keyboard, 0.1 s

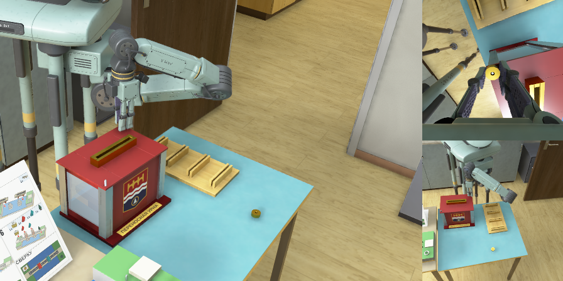R -180 819 1326, 0 100 0, 65 0 -76, 26. Base. Camera 1795, 6 54 84, 99 -11 0

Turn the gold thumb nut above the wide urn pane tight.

> q8 z10
